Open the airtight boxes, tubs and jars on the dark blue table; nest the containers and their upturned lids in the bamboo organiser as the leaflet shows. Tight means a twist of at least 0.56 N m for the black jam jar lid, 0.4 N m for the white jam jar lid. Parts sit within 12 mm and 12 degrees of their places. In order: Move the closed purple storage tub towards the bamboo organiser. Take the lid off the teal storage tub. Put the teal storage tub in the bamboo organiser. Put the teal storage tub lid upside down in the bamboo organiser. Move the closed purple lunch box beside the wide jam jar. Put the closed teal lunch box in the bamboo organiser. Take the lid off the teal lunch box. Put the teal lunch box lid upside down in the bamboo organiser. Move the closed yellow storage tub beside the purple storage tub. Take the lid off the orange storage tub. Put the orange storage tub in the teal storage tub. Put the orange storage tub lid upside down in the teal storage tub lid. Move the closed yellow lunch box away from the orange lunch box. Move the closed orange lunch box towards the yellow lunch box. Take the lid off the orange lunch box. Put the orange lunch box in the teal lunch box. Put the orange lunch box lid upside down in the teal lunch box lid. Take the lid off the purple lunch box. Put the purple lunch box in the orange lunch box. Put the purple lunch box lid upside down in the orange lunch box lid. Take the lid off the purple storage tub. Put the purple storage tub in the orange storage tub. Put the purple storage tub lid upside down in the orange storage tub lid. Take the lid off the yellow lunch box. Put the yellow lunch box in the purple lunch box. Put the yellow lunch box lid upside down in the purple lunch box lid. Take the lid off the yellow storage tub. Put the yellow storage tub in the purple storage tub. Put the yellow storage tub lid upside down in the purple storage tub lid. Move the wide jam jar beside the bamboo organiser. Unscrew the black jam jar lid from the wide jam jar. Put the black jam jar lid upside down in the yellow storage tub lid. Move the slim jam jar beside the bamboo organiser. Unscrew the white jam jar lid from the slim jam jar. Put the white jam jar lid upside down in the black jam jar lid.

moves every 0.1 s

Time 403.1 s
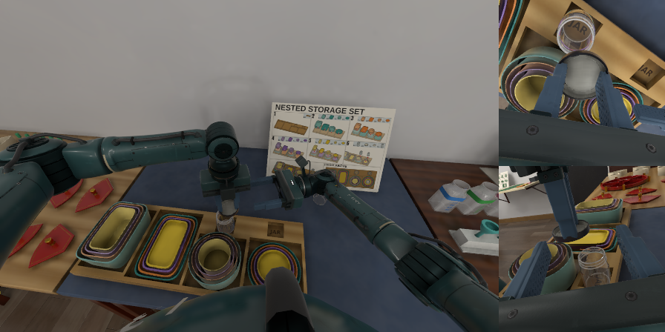C543 R504614337402500479479499598070e579596278 L489619327498600500598502520032e415563308 E508543

R530500506 L536523467
R520499504 L541526462e534517506
R511499503 L543527461501500499500
R504500501 L541527462
L535526467
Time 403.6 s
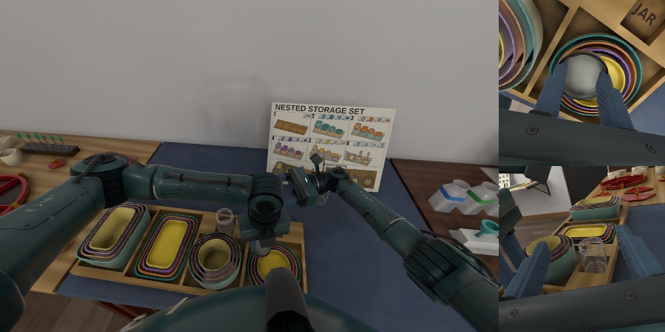C543 R512614338402500479479499598070e582594279 L511633307499600502598501520032e434573310 E508543

L528524475
L518519484
L508512492
L502507497
R500500500
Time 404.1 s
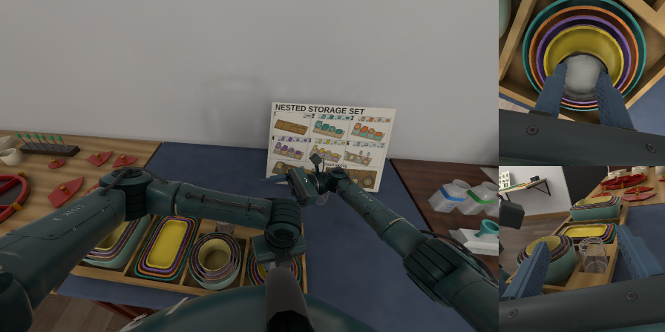C543 R512614338402500479479499598070e582594279 L518641301499600502598501520032e443580308 E508543

hold
hold
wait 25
L501505500
L502510501
L501511500
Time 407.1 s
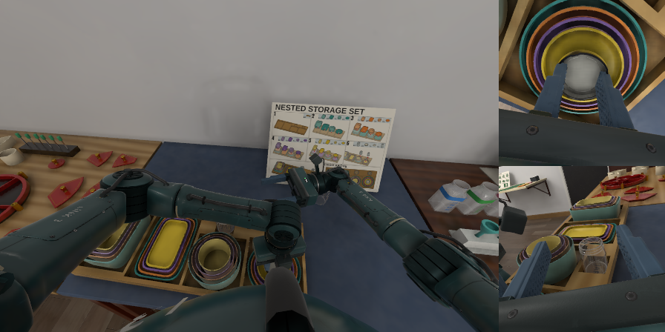C543 R512614338402500479479499598070e582594279 L518643301499600502598501520032e444581308 E508543

L500508500501500499490
L500505500501500499490
L500502500500500500490
L500500500500500500497
hold
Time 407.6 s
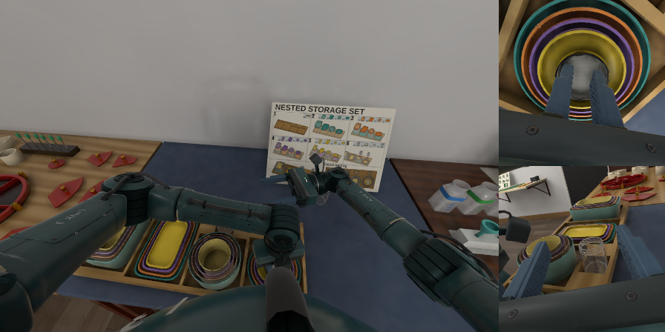C543 R512614338402500479479499598070e582594279 L518646301500600503598500520019e444582307 E508543

hold
hold
R504498501506502500492 L500494500
R508495501512504500500 L500488500
R515491501521507500500e519508484 L500482500
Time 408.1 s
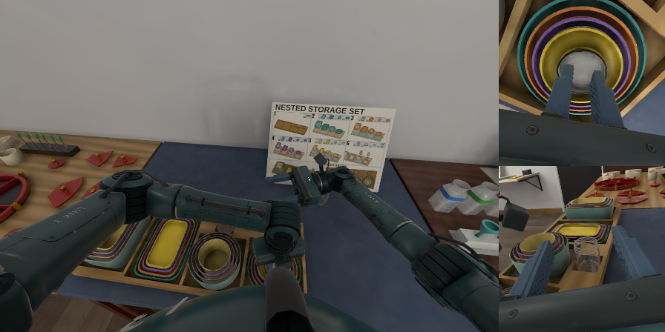C543 R514613338401503483483486598062e585595277 L518642301500600503598499520019e443581308 E508543

R521489502530509500500 L500478500
R526490503537510499500 L500481500e501489506
R528493503540511497500 L500486500
R530499503542511494500 L500493500
R530504503542511492500
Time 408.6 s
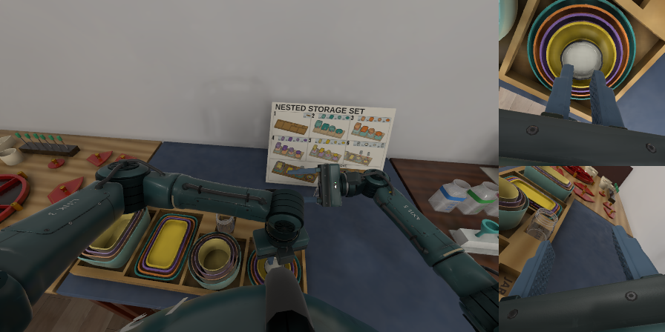C543 R529609340401512510497423564062e599598263 L518634301500600503598499520019e443576310 E508543

R530507503542509490500 L500500500
R531509504541508487500
R531511504540508485500
R531512503540508483500
R531512503539507480500
